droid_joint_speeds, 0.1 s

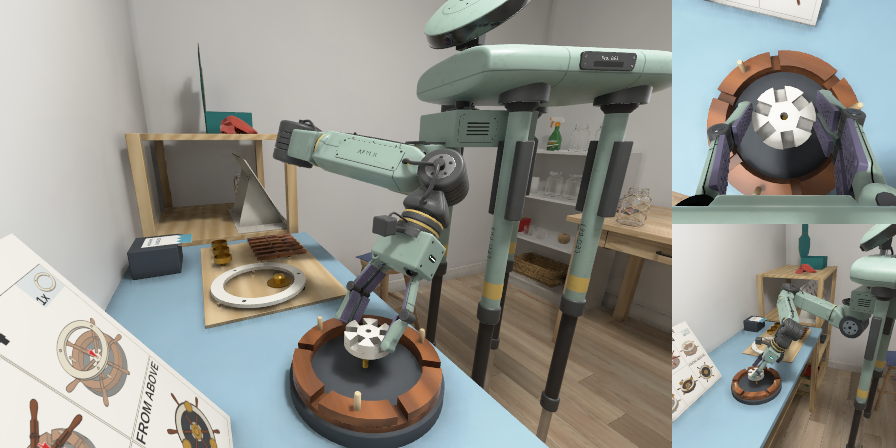R joints -1 106 -87 133 67 -91 -76, 481 404 888, 52 32 -79, 52 -85 0, 67. Torso joints 607. Base. Camera 577 770 1144, -13 -95 -28, -99 13 0

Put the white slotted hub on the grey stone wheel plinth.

[0.03, -0.03, -0.06, 0.00, -0.06, 0.04, -0.02, 0.51, 0.000, 0.000, 0.000, 0.00]
